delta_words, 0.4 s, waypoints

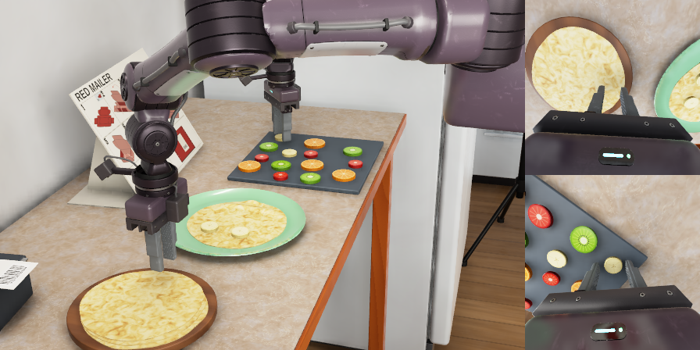R 27 616 1642, 0 100 0, -36 0 93, 47. L -178 582 1001, 0 100 0, 41 0 91, 29. Base. Camera 644, -1 41 91, 100 3 0

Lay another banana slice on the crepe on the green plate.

R left 1 down 5 tipaway 0 close 16 L right 0 tipaway 0 B500500500
